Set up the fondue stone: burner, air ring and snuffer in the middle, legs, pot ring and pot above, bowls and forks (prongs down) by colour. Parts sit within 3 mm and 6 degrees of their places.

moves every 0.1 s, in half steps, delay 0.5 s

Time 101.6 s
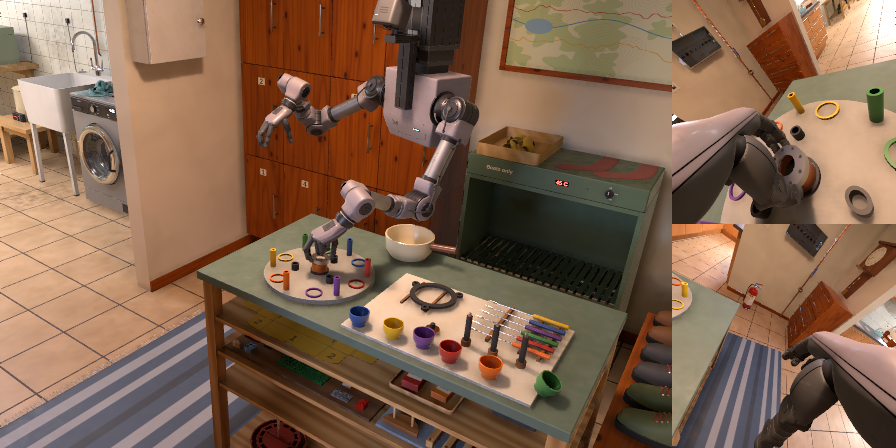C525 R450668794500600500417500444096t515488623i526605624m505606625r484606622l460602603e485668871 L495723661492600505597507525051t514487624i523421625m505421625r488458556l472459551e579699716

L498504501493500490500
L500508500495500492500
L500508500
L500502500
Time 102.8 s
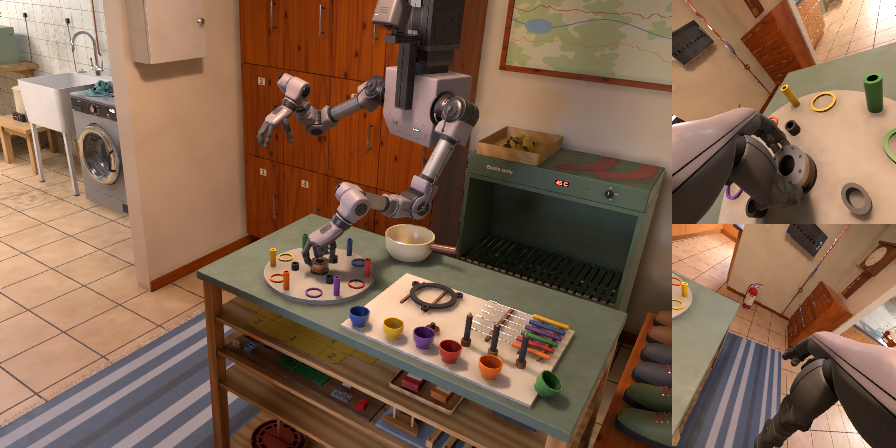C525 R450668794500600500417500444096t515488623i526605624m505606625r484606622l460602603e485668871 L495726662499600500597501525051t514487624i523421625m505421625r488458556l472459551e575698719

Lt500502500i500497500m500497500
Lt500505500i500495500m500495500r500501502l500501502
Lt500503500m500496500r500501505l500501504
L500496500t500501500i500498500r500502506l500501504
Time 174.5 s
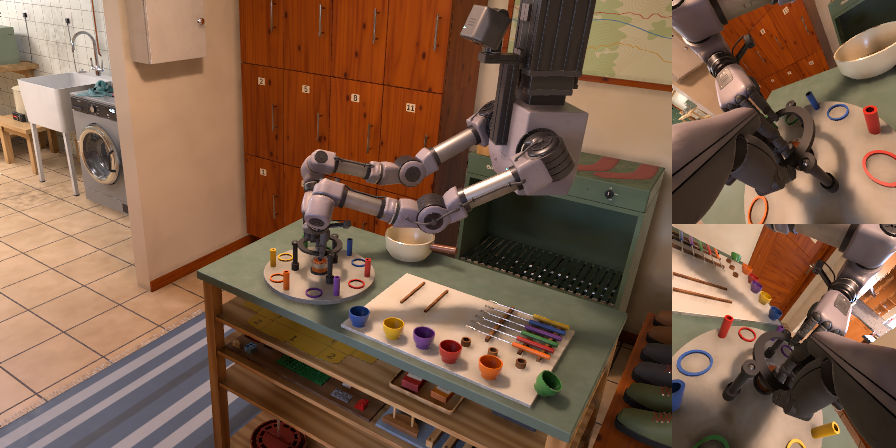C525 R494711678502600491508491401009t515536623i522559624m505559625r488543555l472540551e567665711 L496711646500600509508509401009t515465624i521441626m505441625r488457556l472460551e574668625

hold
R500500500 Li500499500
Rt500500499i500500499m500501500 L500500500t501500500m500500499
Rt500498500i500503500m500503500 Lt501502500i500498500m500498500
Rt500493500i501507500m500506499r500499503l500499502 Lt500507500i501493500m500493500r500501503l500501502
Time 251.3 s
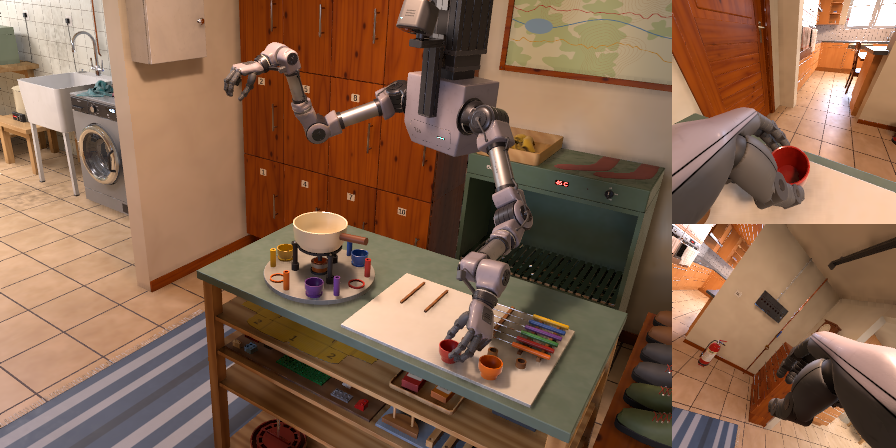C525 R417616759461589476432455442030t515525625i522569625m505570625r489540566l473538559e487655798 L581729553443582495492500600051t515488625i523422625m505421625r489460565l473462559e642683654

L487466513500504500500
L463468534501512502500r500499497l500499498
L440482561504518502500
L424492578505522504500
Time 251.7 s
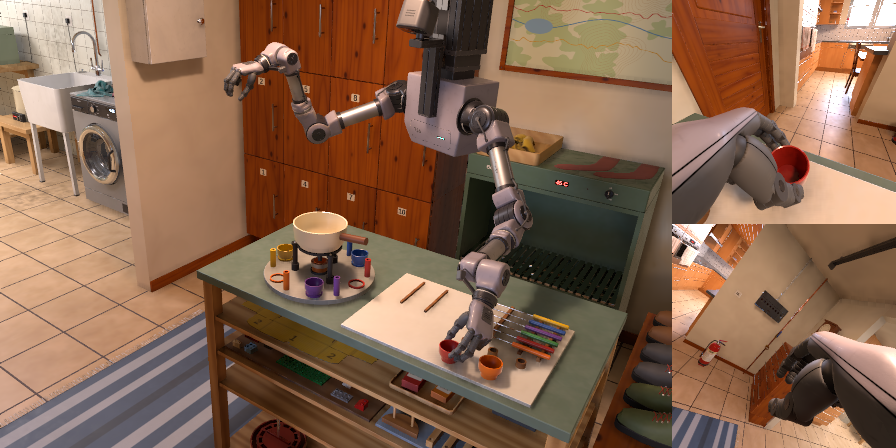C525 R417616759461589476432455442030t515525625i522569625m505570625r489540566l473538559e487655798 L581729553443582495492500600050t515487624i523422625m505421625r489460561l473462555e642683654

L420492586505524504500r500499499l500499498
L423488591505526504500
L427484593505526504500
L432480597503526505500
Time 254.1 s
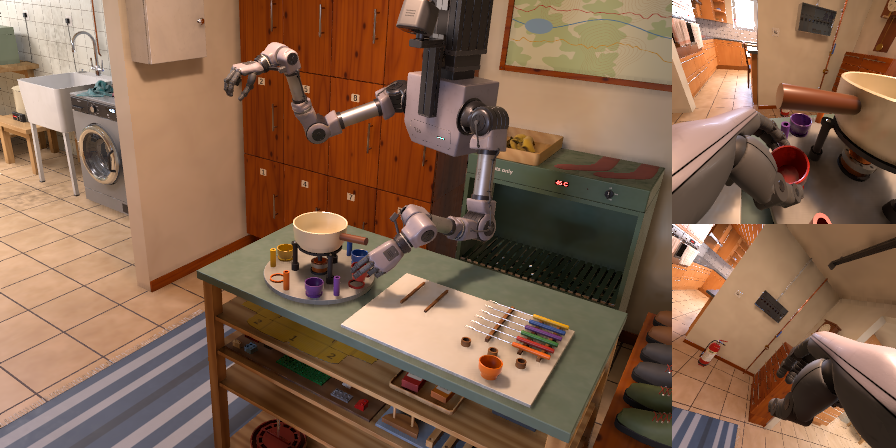C525 R417616759461589476432455442030t515525625i522569625m505570625r489540566l473538559e487655798 L525723640446575539558500582050t515487624i523422625m505421625r488458556l472461551e626707694

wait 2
L501502497502500503500
L501506497503500505500
L502508499
L500508500
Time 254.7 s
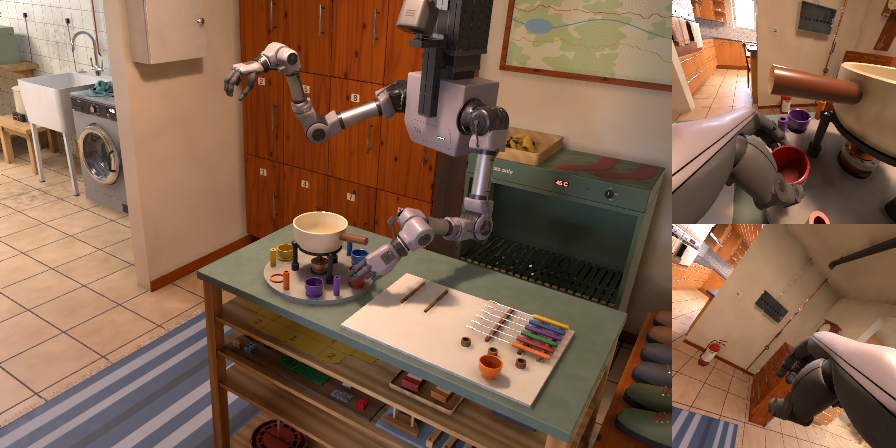C525 R417616759461589476432455442030t515525625i522569625m505570625r489540566l473538559e487655798 L525724640446575538558500582050t515487624i523422625m505421625r488458556l472461551e625707695

L501506497
L502504496499500498500
L502504499496500493500
L495502503491500487500
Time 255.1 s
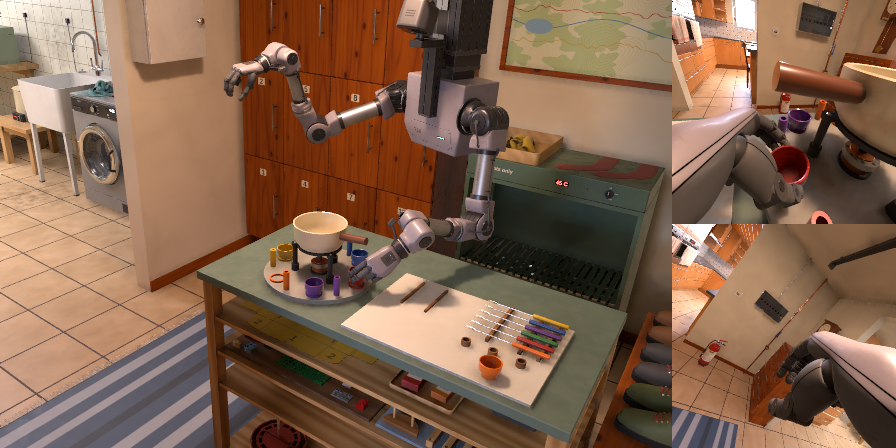C525 R417616759461589476432455442030t515525625i522569625m505570625r489540566l473538559e487655798 L525725640444573539558500582050t515487624i523422625m505421625r488458556l472461551e626707695

L492502505490500485500
L494502506493500490500
L498500504497500495500t500482498r500499499l500499500
L500500500
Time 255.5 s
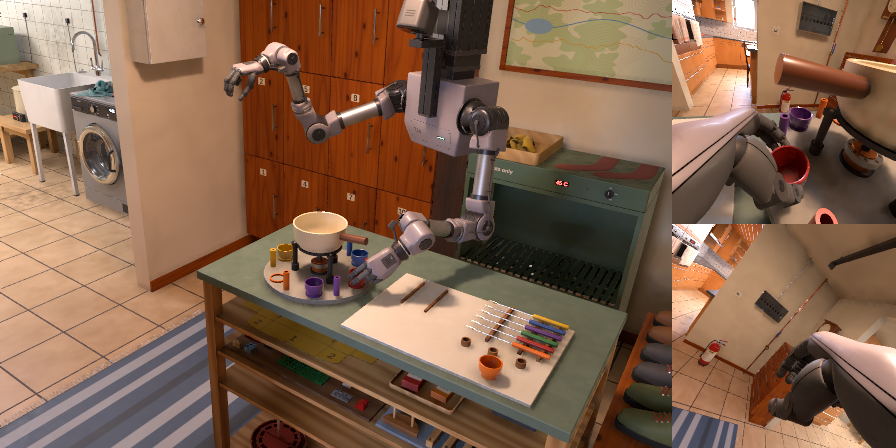C525 R417616759461589476432455442030t515525625i522569625m505570625r489540566l473538559e487655798 L525726639446575538558500582050t515487624i523422625m505421625r488458556l472461551e626707695

hold
hold
Lt500491499i500504500m500505499
L500502500500498500500t500499500i500499500m500500501
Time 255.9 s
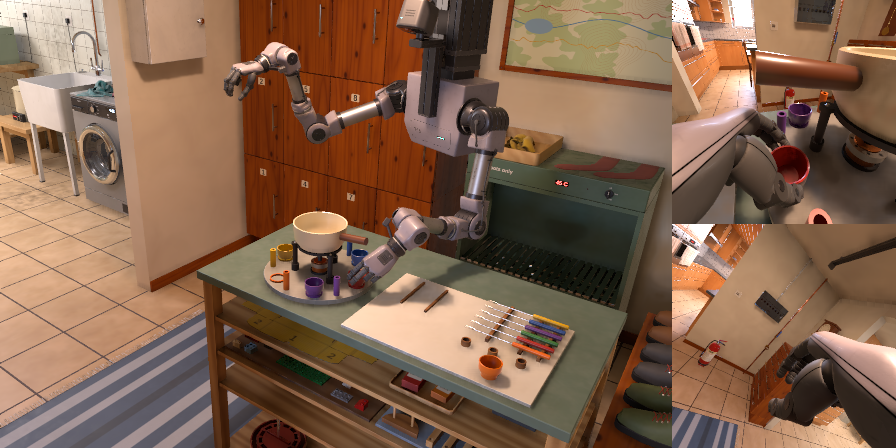C525 R417616759461589476432455442030t515525625i522569625m505570625r489540566l473538559e487655798 L524727640452580534558500582050t515487624i523422625m505421625r488457556l472460551e620707698

Lt500501500m500499500
Li500499500
Lt500501500i500499500m500499500
Li500499500m500499500
Lt500505500i500495500m500495500r500500501
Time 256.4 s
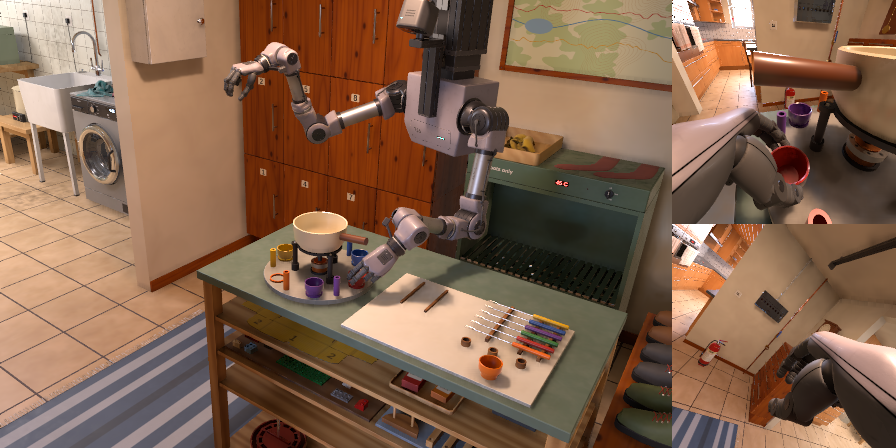C525 R417616759461589476432455442030t515525625i522569625m505570625r489540566l473538559e487655798 L524727640452581534558500582051t514488624i523422625m505421625r488457555l472460551e620707698

Lt500504500i501494500m500495500r500502505l500502504
Lt500502500r500503506l501503505
L500496500r500503507l501502506
L502478499500502500500r500501505l500501504
L507456496r500500504l500500503
L516444487
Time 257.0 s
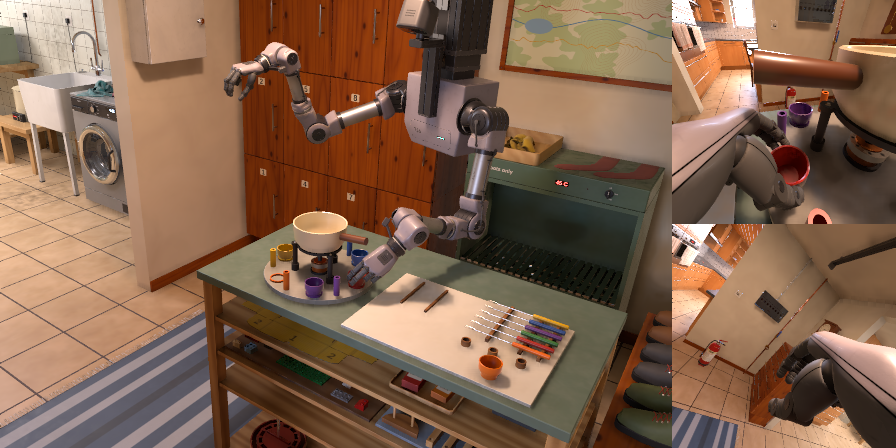C525 R417616759461589476432455442030t515525625i522569625m505570625r489540566l473538559e487655798 L524727640451581534557500582060t514492625i524417625m505417626r488457556l472460551e620707698

L524440482
L527440480
L529442479
L533446474499502498500
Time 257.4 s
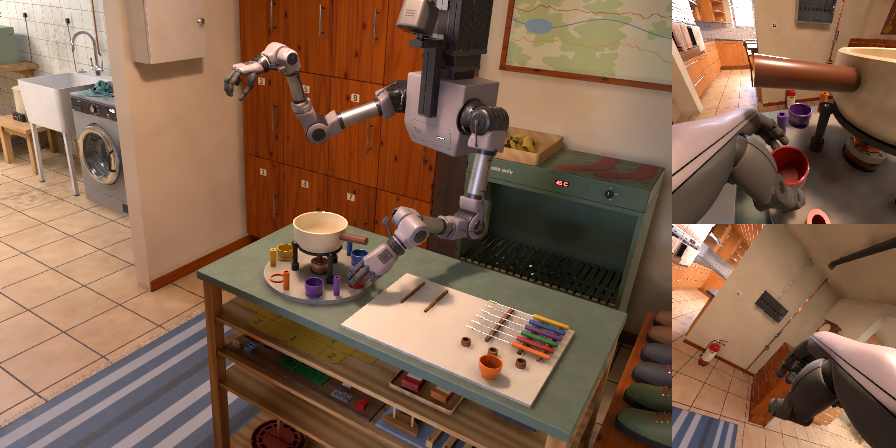C525 R417616759461589476432455442030t515525625i522569625m505570625r489540566l473538559e487655798 L524724640452581534558500582063t514493625i524414625m505414626r489460564l473463558e620707697

L536452464494502494500t501501500i500499500m500499500
L542472444488502486500
L550494427483502478500
L557506412479502471500
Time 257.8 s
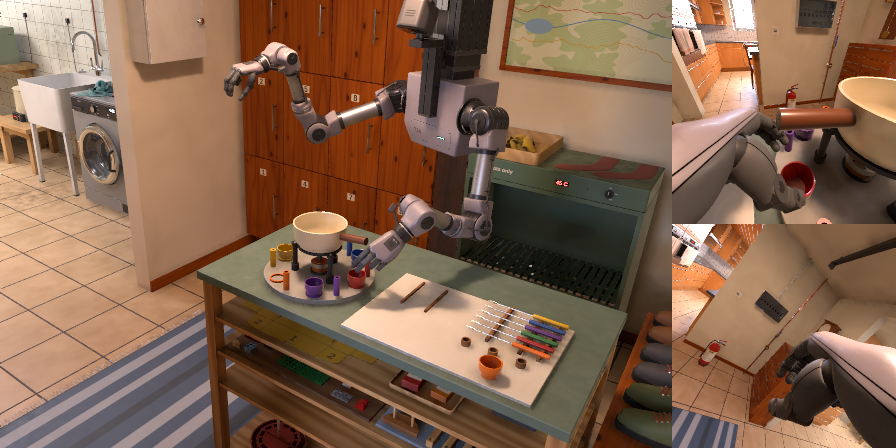C525 R417616759461589476432455442030t515525625i522569625m505570625r489540566l473538559e487655798 L530711636452581534558500582063t514493625i524414625m505414626r489460566l473462559e626705687

L561510407476502470500
L560510406476502470500
L561512407475502469500
L553510417477502472500
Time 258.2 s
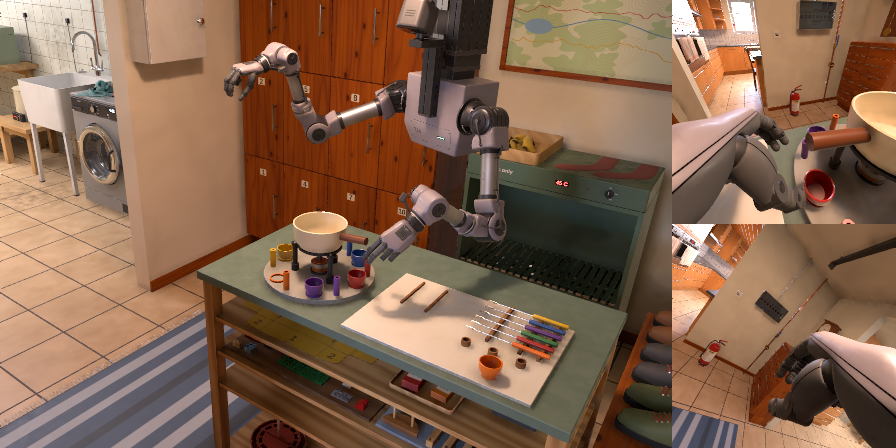C525 R416616759461589476432455442030t515525625i522569625m505570625r489540566l473538559e487655798 L539703626459586529559501581065t515493625i524414625m505414626r489460566l473462559e634698673

L548510428479502475500
L537508443484500479500
L524506463490500488500
L511504483494500494500
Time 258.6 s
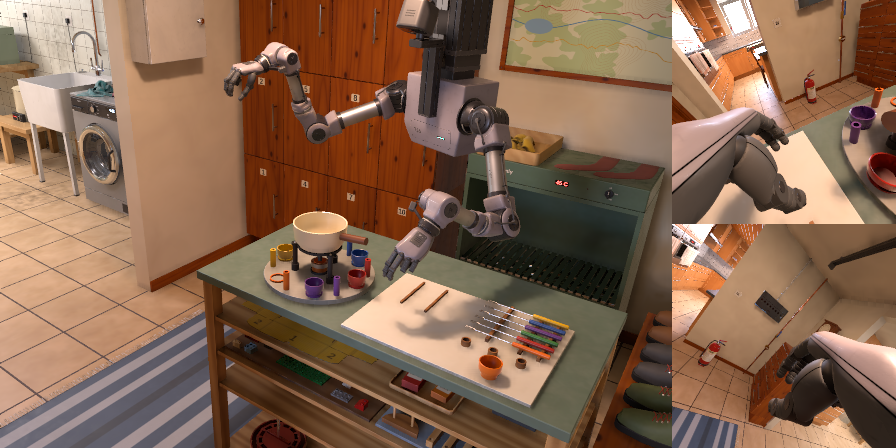C525 R417616759461589476432455442030t515525625i522569625m505570625r489540566l473538559e487655798 L553706605480597514560501580065t515493625i524413625m505414626r489460566l473462559e638691663

L504502495
hold
hold
B499501500
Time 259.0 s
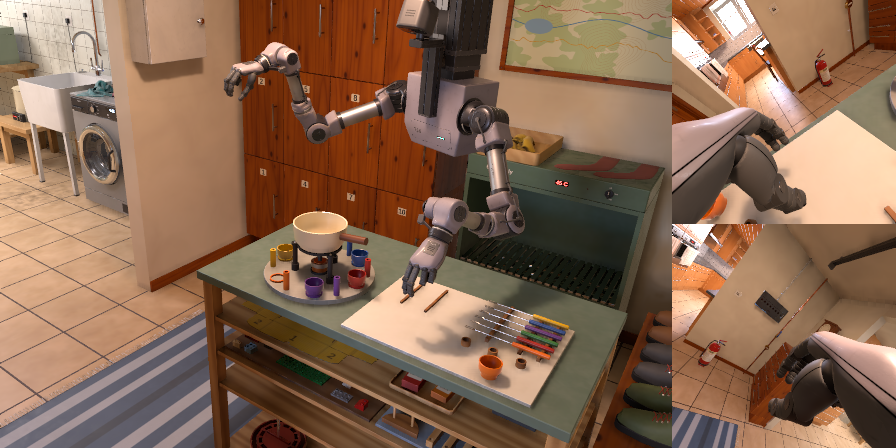C525 R417616759461589476432455442030t515525625i522569625m505570625r489540566l473538559e487655798 L563708590496600501561501579065t515493625i524413625m505414626r489460566l473462559e638688659

B497508499
B494520499
B492527499
B492523499
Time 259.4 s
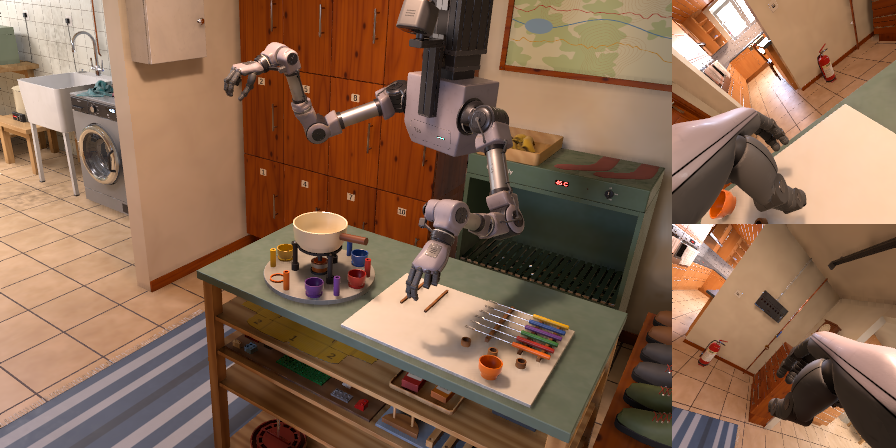C525 R417616759461589476432455442030t515525625i522569625m505570625r489540566l473538559e487655798 L564708589498600499561502579065t515493625i524413625m505414626r489460566l473462559e638688659

hold
hold
hold
hold
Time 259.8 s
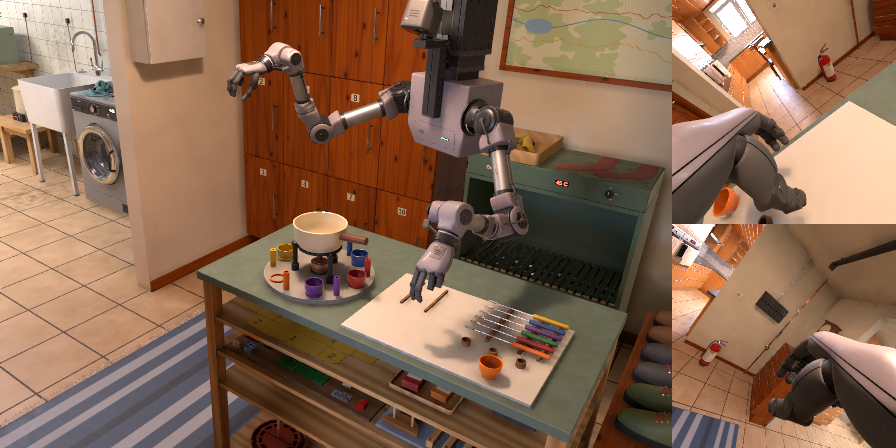C525 R423616755461589476432455443030t515525625i522569625m505570625r489540566l473538559e493655794 L570708584498600499561502579065t515493625i524413625m505414626r489460566l473462559e643688655

hold
hold
L511504483497500495500
L523508466491500489500
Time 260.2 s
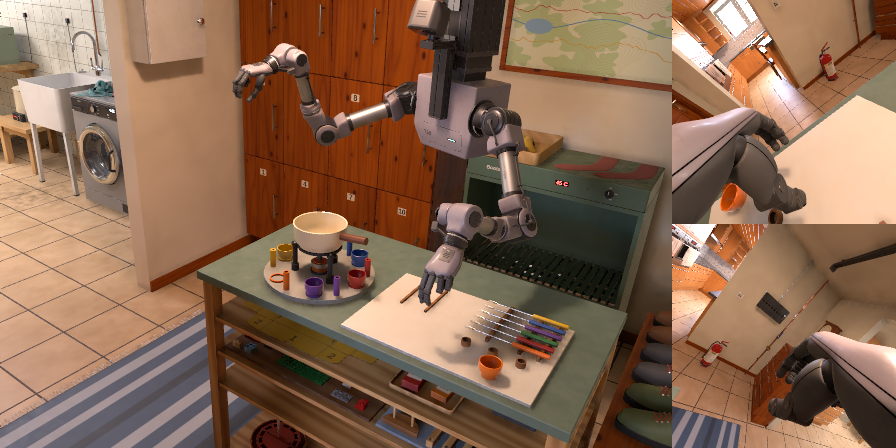C525 R425616754461589476432455443030t515525625i522569625m505570625r489540566l473538559e495655792 L571708583498600499562502579065t515493625i524413625m505414626r489460566l473462559e646688653

L536512445486502483500
L544516433483502478500
L552520418478502474500
L556522413476502470500
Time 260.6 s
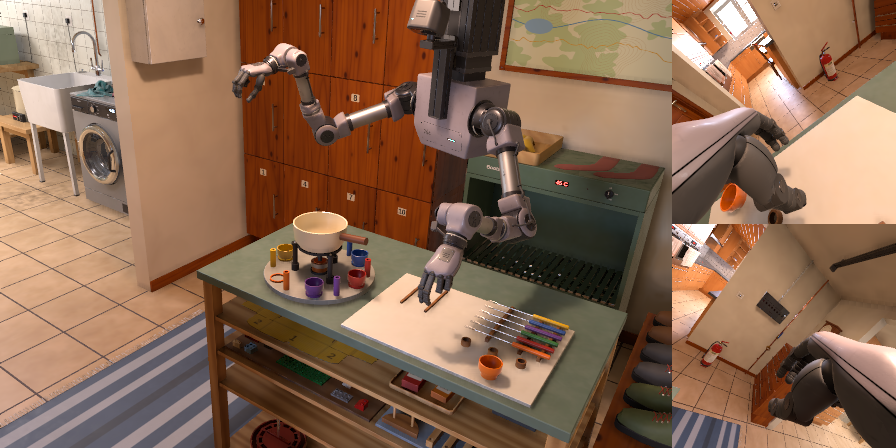C525 R425616754461589476432455443030t515525625i522569625m505570625r489540566l473538559e495655793 L572708582499600498562502579065t515493625i524413625m505414626r489460566l473462559e645688653

L559522411476502470500
L559522411476502470500
L557522415476502470500
L549522425478502474500
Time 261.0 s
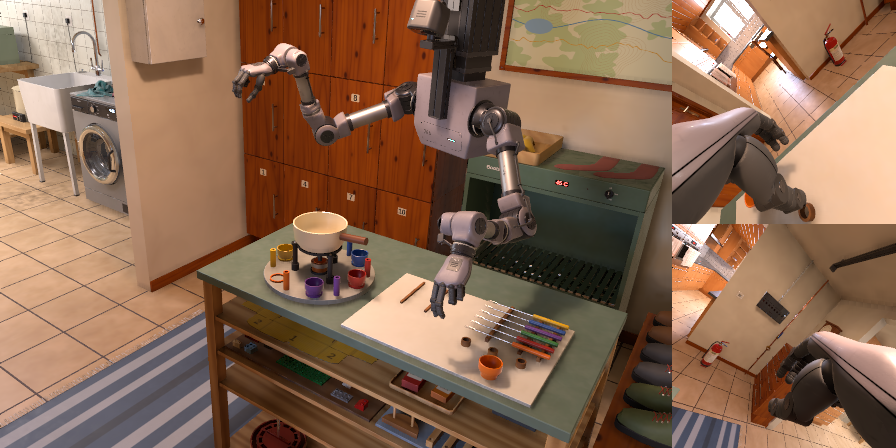C525 R425616754461589476432455443030t515525625i522569625m505570625r489540566l473538559e495655792 L582712567515598486563502578065t515493625i524413625m505414626r489460566l473462559e644686650

L536526445485502481500
L522530469490502488500
L509522485
L502512496
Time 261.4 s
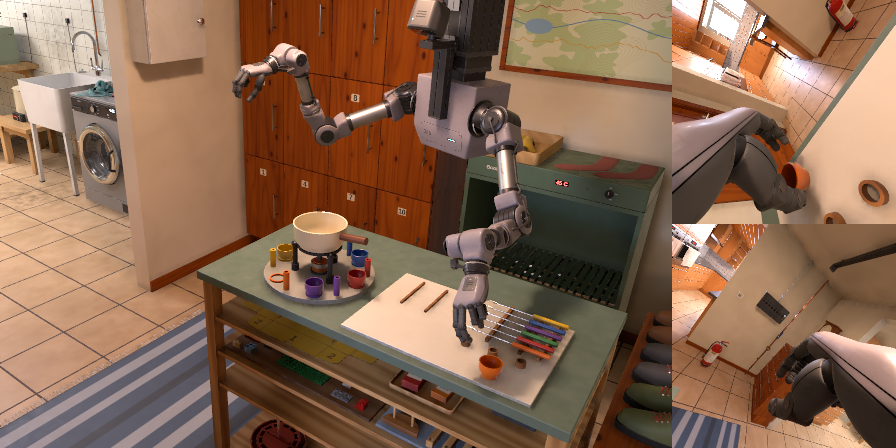C525 R425616754461589476432455443030t515525625i522569625m505570625r489540566l473538559e495655792 L596716547535589470564500577065t515493625i524413625m505414626r489460566l473462559e638683647

hold
hold
hold
hold
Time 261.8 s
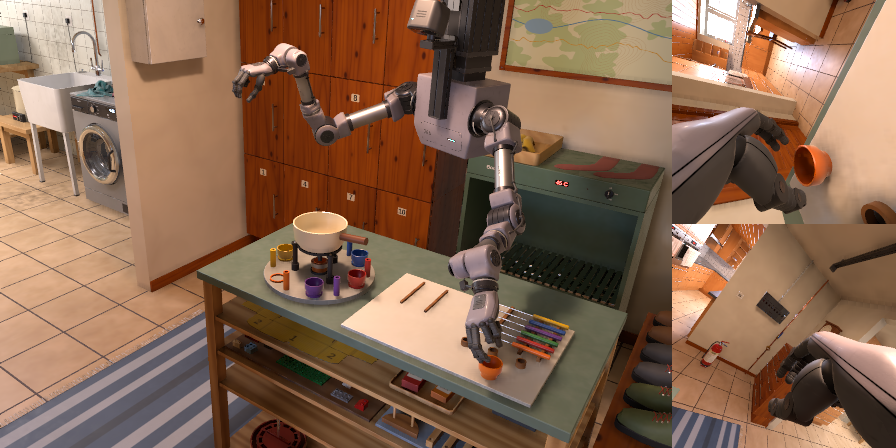C525 R425616754461589476432455443030t515525625i522569625m505570625r489540566l473538559e495655792 L602721539543582463565500576065t515493625i524413625m505414626r489460566l473462559e634682646

L500516500
L502534499500498500500t500499500i500502500m500502500
L500536500t500495500i500505500m500505500
L497532499t500492500i499508500m500509500
L499520498t500489500i499510500m500510500
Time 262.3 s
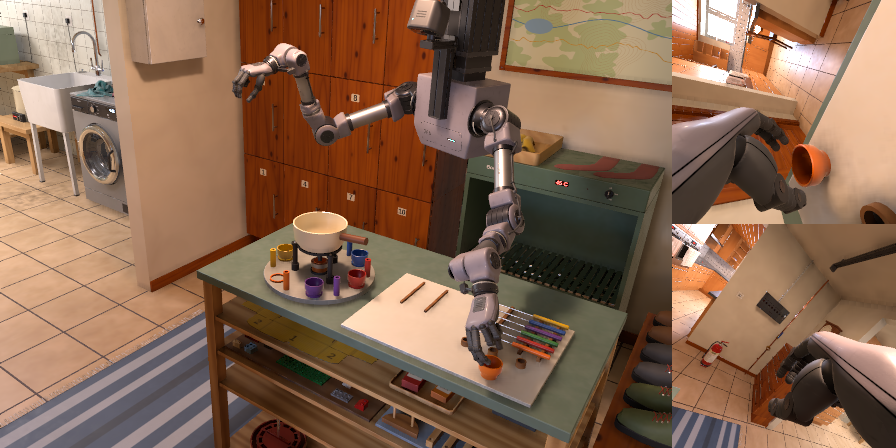C525 R425616754461589476432455443030t515525625i522569625m505570625r489540566l473538559e495655792 L602722539543582463565500576065t515493625i524413625m505414626r489460566l473462559e633682646

Lt500491500i500505500m500506500
Lt500498500i500501500m500502499
L501504502t501491499i500503499m500504498r500500499l500500499
Lt501485498i500507499m500508498r500500497l500500497
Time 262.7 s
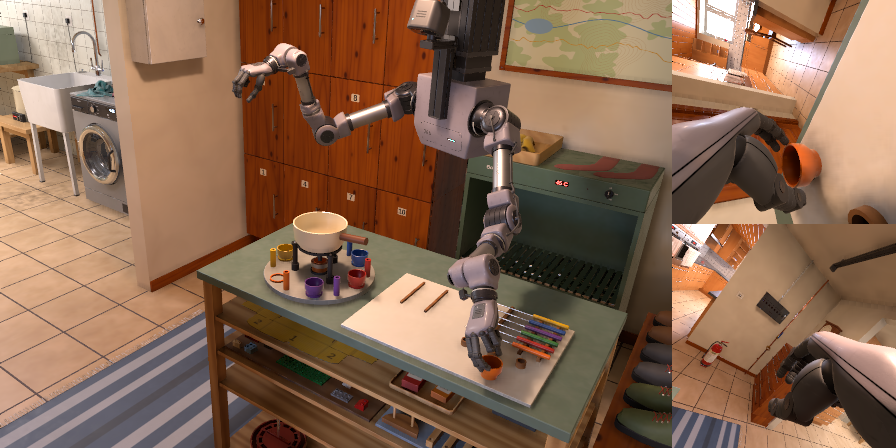C525 R425616754461589476432455443030t515525625i522569625m505570625r489540566l473538559e495655792 L602728538544582463565500576059t515491625i524417625m505417626r489460566l473462559e631682647

L501502502t501482497i499508499m500509498
Lt502482497i499509499m500510498r500500497l500500498
Li499510499r500500497l500500498
L500498500m500511498l500500498
L500482500r500500497l500500498
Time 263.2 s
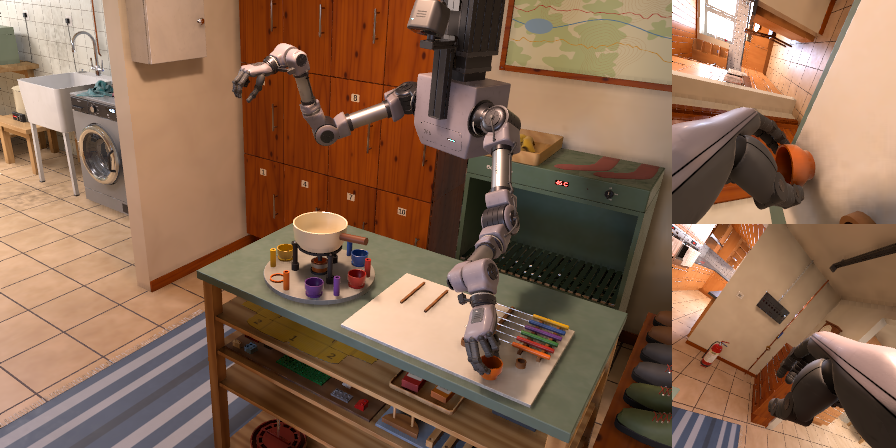C525 R425616754461589476432455443030t515525625i522569625m505570625r489540566l473538559e495655792 L602730538544582463565500576051t515487625i523421625m505421625r489460565l473462559e630682647

L500460500
L500436500i499509499m500509498r500499497l500499498
L500422500
L499418498
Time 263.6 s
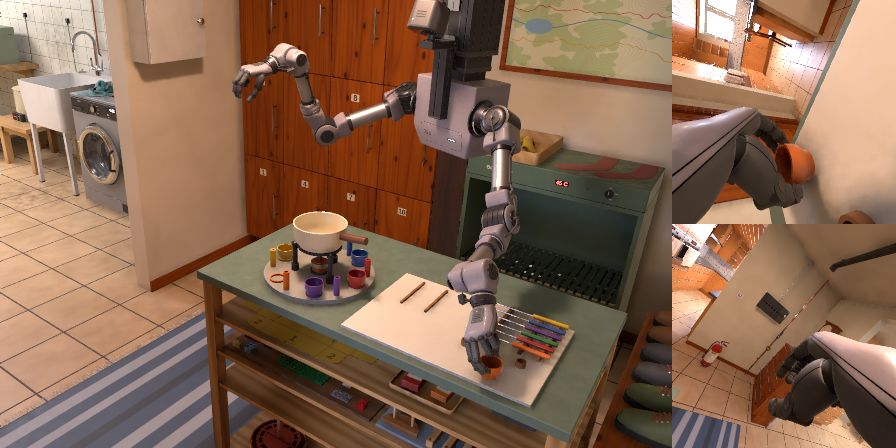C525 R425616754461589476432455443030t515525625i522569625m505570625r489540566l473538559e495655792 L602730538544582463565500576050t515487624i523422625m505421625r489460561l473462555e630682647

L499422498t501481498r500499499l500499499
L500440500
L500456500
L500478500r500499499l500499499
